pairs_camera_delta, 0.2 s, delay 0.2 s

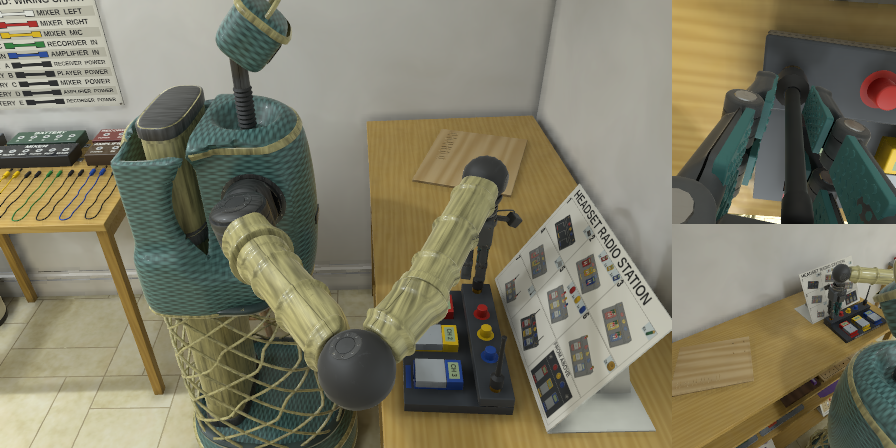R 302 96 1227, 5 81 59, -24 58 -78, 21. Base. Camera 901, -5 -82 -57

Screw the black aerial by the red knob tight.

position x=+2 y=+6 z=-9 rotation rx=-2.7 ry=-37.9 rz=-26.1 | base forward=+0 left=+0 turn_left=+0.0
